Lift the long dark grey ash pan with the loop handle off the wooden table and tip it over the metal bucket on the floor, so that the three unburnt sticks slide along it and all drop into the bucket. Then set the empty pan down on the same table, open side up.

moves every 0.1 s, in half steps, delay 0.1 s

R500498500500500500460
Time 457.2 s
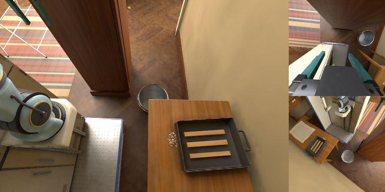C565 R394601379501600500600499498080e417497302

R514504499500504500460
R534512500502512500460
R562520499504524500460
R584528498504532500466
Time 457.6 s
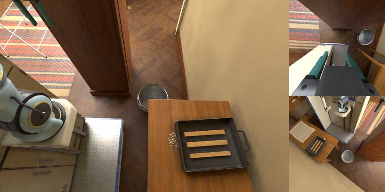C565 R401604379501600502599500489049e418496301

R598532497504536500500
R600532497504536500500
R602532495506538500500
R600530493506538498500
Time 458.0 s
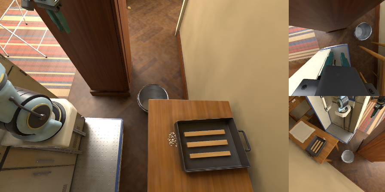C565 R423611378501600505593501462024e422497302

R601528491506538498500
R601528489504538498500
R601528487504538498500
R599526483506536496500
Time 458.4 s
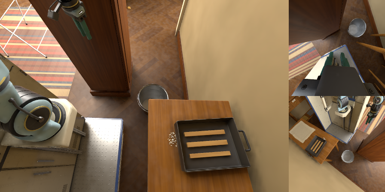C565 R445618377503600508578503437024e427498304

R599522481506536496500
R599522479506538496500
R597520477504538494500
R596518473504536494500
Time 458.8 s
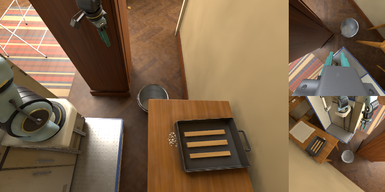C565 R466623372508599510558504419024e432499306

R596518469504536494500
R594514465504536494500
R594512461504536494500
R594512457504538494500
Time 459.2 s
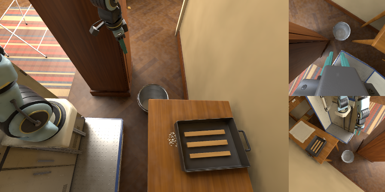C565 R487626365514598511534505406024e438501308

R593512455504538492500
R591510451504538492500
R589508445502536492500
R589506443502536492500
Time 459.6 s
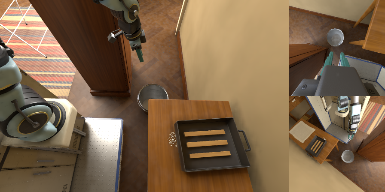C565 R507629355522597508507507400024e444503310

R587506439502536492500
R586506436502536492500
R586504434500538492500
R584504430498538492500
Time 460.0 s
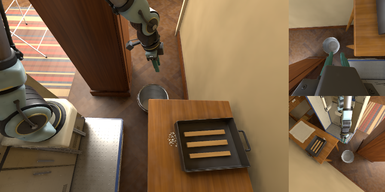C565 R526631341528596503479509403024e451506312

R584502426498536492500
R582502424500536492500
R580504424500536492500
R580504422498538492500
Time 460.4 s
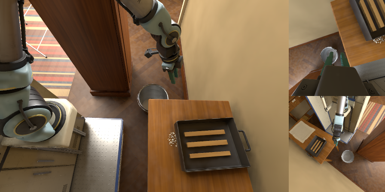C565 R544632325533594494454511412024e459510314

R578504424498538494500
R576504424498536494500
R578506420496536492500
R576506422496536494500
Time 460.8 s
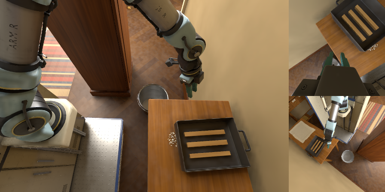C565 R561633309534593483432512428024e470517317

R576506420496538494500
R574506420496538494500e560550501
R574508422496536494500
R574508418496536496500
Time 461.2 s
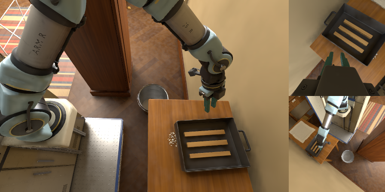C565 R578635291531591472415513449024e483528318

R574508422496536496500
R572508422496536496500
R572510424496536496500
R572512424494538496500
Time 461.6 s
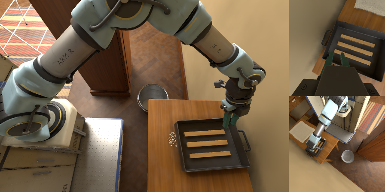C565 R594637274523589462404514474024e498545314

R564512435496532496500
R549508451496524498500
R528502471498514498500
R511500489
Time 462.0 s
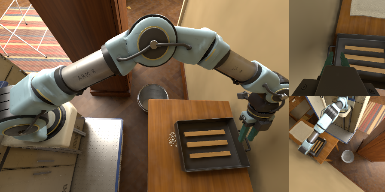C565 R604639264517588455401515492024e507558308

hold
hold
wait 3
R498496500
hold
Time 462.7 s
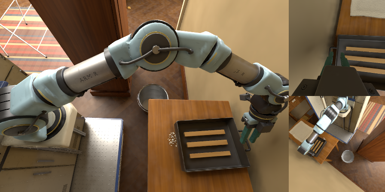C565 R605639263517588455401515493024e508560307

hold
R498500500
R500512500500502500500
R504528500
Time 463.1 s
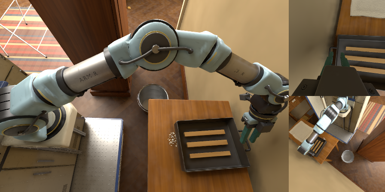C565 R605640263517588455401516493024e509561307

R508548498500502500500
R510558499
R508562498
R508554500
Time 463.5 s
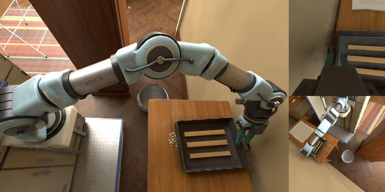C565 R607652263516588455401515494024e512570306

R506540498
R504526500
R500512500
hold
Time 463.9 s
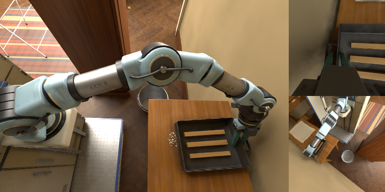C565 R608659263516588455401515494024e513575305

hold
R500498500500500500476
hold
hold
hold
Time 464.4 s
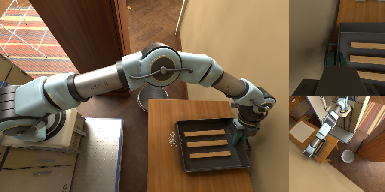C565 R608659263516588455401515494010e513575305

hold
hold
hold
R500484498
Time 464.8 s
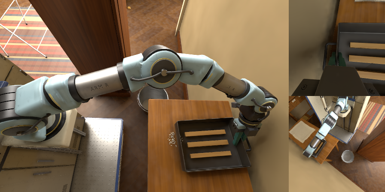C565 R608659263514588455401513495008e514576304

R496466498
R494444500
R494432500
R494424500
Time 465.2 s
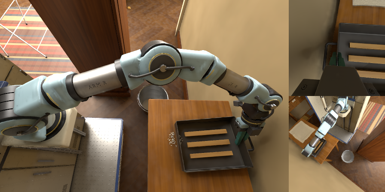C565 R606651263514588455401513495003e512568305

R490422499498500496500
R490430501
R492452502
R494472500
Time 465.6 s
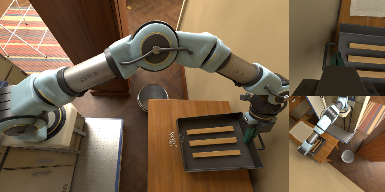C565 R605637263518587455402517494003e508559307

hold
hold
R498496498500500506500
hold
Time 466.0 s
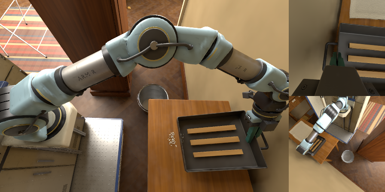C565 R605635263518587455402517495003e507558307

R496496500
hold
hold
R496494500500500506500
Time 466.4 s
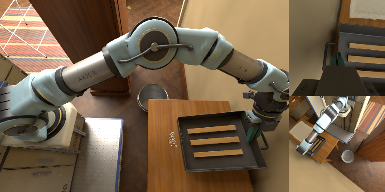C565 R605635263517588455402516495003e508559307

R496496508
R491496528500496504500
R483494555500490504500
R478490583500484504500
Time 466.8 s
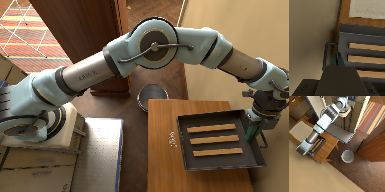C565 R604635267518588455402516492003e506557310

R473492601500482504500
R470490607500482504500
R470490607500480506500
R472490605500480506500
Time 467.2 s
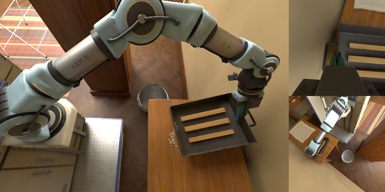C565 R599634289524588458404516479003e497551323

R470490605500480504500
R470488605500480504500
R468488604500480504500
R468488604500478504500
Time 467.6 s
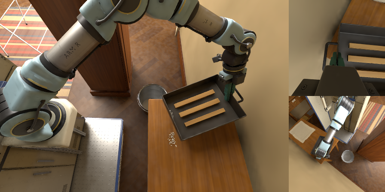C565 R593633311529588462408516464003e489546332

R468488606498478504500
R468488604498478506500
R468486606498476504500
R468488602500476502500
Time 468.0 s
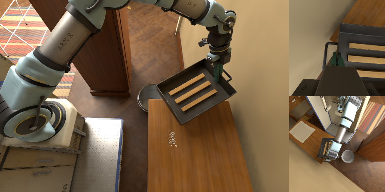C565 R587631335535588468415515449003e480544340

R466490606500476504500
R464492604498474504500
R464494604498472504500
R465498602498474502500
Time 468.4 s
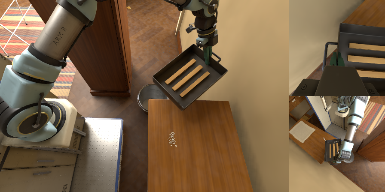C565 R580630358541588476427515434003e473543346

R464502604498472502500
R464510604498470502500
R467518598498470502500
R467534596500470502500
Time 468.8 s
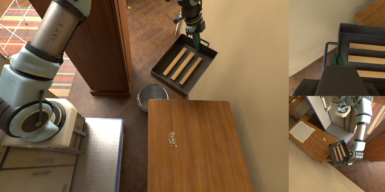C565 R574632378545588484441516421003e469545350

R469548590502470500500
R474564575502472500500
R479580561502474500500
R488590545502478500500
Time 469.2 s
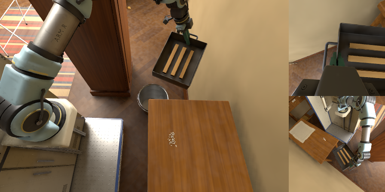C565 R567645399549587499462520410003e468552356

R492596532502484500500
R497600520502486500500
R501596510502490500500
R504574502500494502500
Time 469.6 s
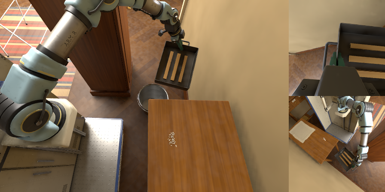C565 R566667407549586510475525406003e472564359

R500546500498496502500
R500518496
hold
hold
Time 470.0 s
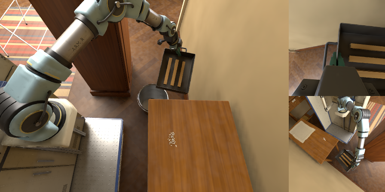C565 R566676407549586512477526406003e474569359

R498494498494500500500
hold
R498496498496500500500
hold
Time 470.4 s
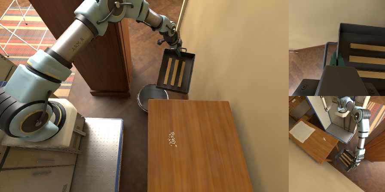C565 R566676407549586511477525406003e474569359

R498494496496500500500
hold
hold
hold
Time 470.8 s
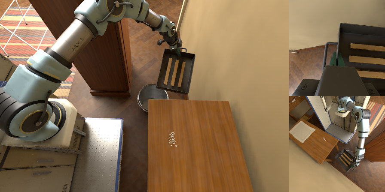C565 R567676407550586511477525406003e474569359

hold
R498496496
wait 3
R493502512504500498500
R488510529512500497500
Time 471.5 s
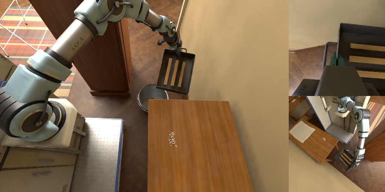C565 R567676407550586512477526406003e474569360

R479522547520502495500
R477530555526500493500
R471536555530500492500
R471536549530502492500
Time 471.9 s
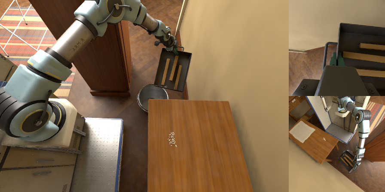C565 R563683418554579529479546413003e473574361

R470534544530502494500
R470538532530500492500e506538506
R471538524532500492500e508542504
R467538516530500494500e510544503
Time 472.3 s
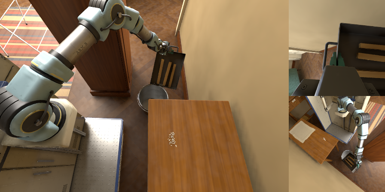C565 R558690426559567545482566427003e473579362

R468534508530500494500
R470534498530500492500
R470532490532500492500
R469532482532500492500
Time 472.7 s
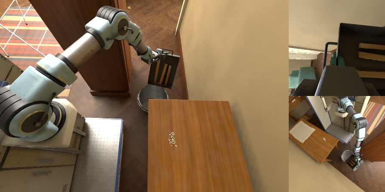C565 R550700429563546562488585449003e477593361

R471528472532502492500e506568496
R472524464530500492500e504570494
R472520456530500492500e509568488
R475516449530500494500e513568483
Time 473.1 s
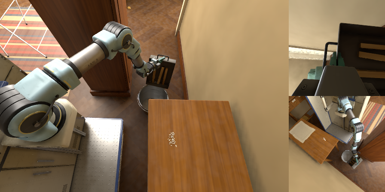C565 R545706424565527571493595470003e478604360

R477512445528500494500
R479502443528500492500
R481502439528500492500
R483496437528500492500
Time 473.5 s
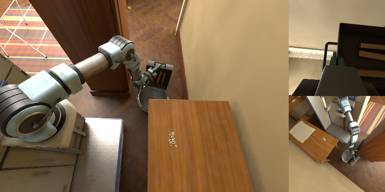C565 R540709411566504575499600496003e481620354

R481492437526500491500
R483492437526500493500
R487496449522500493500
R490498463516500495500
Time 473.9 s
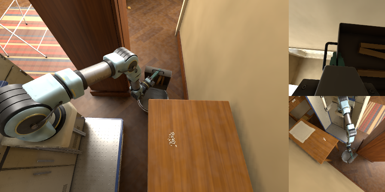C565 R536709397566486574504599516003e484630348

R493496482510500497500
R498496494506500498500
hold
hold
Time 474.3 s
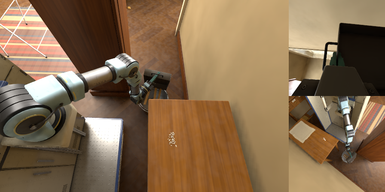C565 R535709394566480573506597522003e484632346

R500494500504500498500
hold
hold
hold
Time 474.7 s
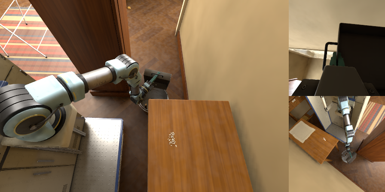C565 R535709394566479572506597523003e484633346

hold
hold
hold
hold
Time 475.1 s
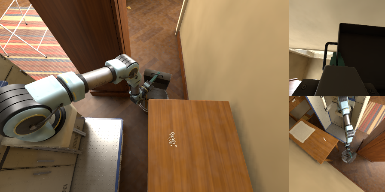C565 R535709394566479572506597523003e484633346

hold
hold
hold
hold
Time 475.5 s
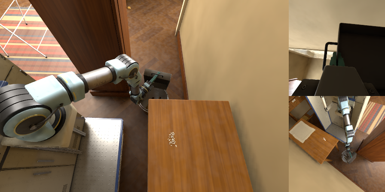C565 R535709394566479572506597523003e484633346

hold
hold
hold
hold
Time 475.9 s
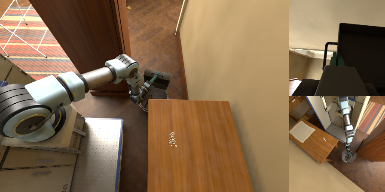C565 R535709394566479572506597523003e484633346

hold
hold
hold
hold
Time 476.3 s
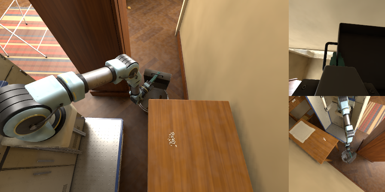C565 R535709394566479572506597523003e484633346

hold
hold
hold
hold
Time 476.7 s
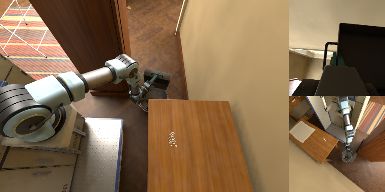C565 R535709394566479572506597523003e484633346

hold
hold
hold
hold
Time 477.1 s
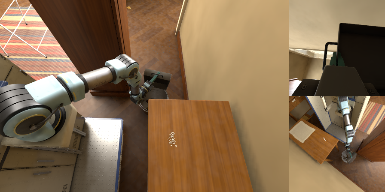C565 R535709394566479572506597523003e484633346

hold
hold
hold
hold
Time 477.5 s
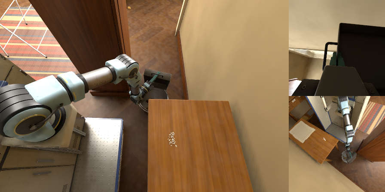C565 R535709394566479572506597523003e484633346

hold
hold
hold
hold
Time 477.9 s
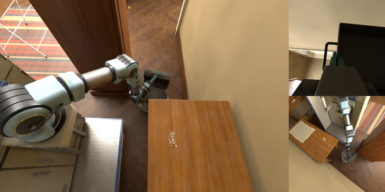C565 R535709394566479572506597523003e484633346

hold
hold
hold
hold
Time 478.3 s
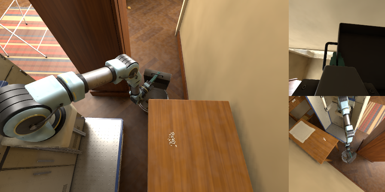C565 R535709394566479572506597523003e484633346

hold
hold
hold
hold
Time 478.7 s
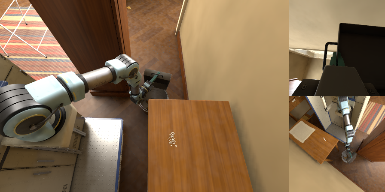C565 R535709394566479572506597523003e484633346

hold
hold
hold
hold
